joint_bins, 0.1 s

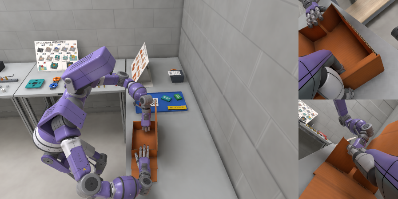R joints 63 52 -63 75 147 -65 -110, 438 -157 -4, 1 60 -80, 0 80 60, 29, tips 56 104 74, 27 143 97, 4 153 102, -18 146 96. L joints 85 45 -75 103 80 -68 -37, 445 122 19, 0 25 -97, -1 97 25, 4, tips 13 -36 123, 18 -54 122, 5 -56 122, -12 -56 119. Torso joints 419. Base. Camera 466 -899 1093, 1 78 -62, 100 -1 0

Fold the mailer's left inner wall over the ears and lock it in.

128 128 128 129 128 128 128 38 128 128 128 128 128 128 128 128 128 128 128 128 129 132 126 129 134 136 123 0 128 128 128 128 128 128 128 128 128 128 128 128 127 128 128 128
